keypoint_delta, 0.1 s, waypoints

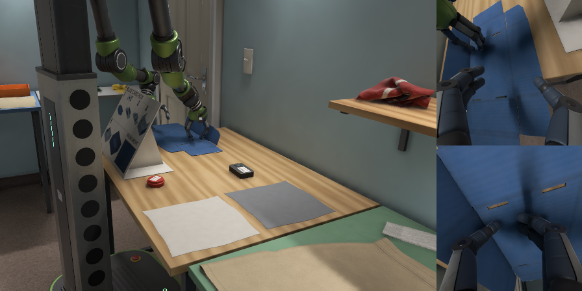R -91 516 1680, -6 99 13, -96 -2 -28, 27, tips 0 -23 146, 12 21 146, -12 21 146. L -284 464 1755, 52 70 -50, -86 45 -25, 83, tips 0 51 145, 12 -49 147, -12 -50 147. Base. Camera 537, 1 32 95, 100 -3 0

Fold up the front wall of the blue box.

R499498499494501497502500500t500502499i500499499m500499500 L492504501504497498496501496t500500500i500500500m500500500 B500500500
